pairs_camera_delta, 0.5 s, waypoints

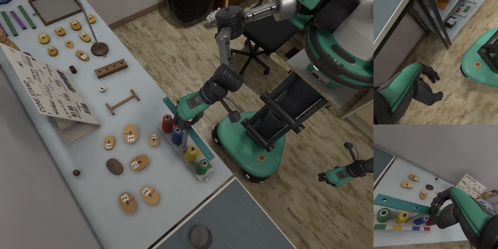R 4 -3 707, -7 41 91, -94 27 -20, 19, tips 14 30 124, 25 64 126, 6 63 124, -10 43 56, -22 42 51. L 688 246 1024, 23 26 94, 89 -45 -9, 30, tips 15 -24 124, 24 -69 125, 7 -69 126, -10 -40 66, -22 -39 59. Base. Camera 1698, 7 -41 -91

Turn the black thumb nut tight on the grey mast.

R: position x=+1 y=+0 z=-1 rotation rx=-2.0 ry=+13.0 rz=+29.4 grip=-15 thumb thumb_x=+3 thumb_y=+10 thumb_z=-2 index index_x=-2 index_y=-8 index_z=-2 middle middle_x=+0 middle_y=-1 middle_z=+0 ring ring_x=+0 ring_y=+0 ring_z=+0 little little_x=+0 little_y=+0 little_z=+0 | L: position x=+0 y=+0 z=+0 grip=+1 thumb thumb_x=+0 thumb_y=+0 thumb_z=+0 index index_x=+0 index_y=+0 index_z=+0 middle middle_x=+0 middle_y=+0 middle_z=+0 ring ring_x=+0 ring_y=+0 ring_z=+0 little little_x=+0 little_y=+0 little_z=+0 | base forward=+0 left=+0 turn_left=+0.0
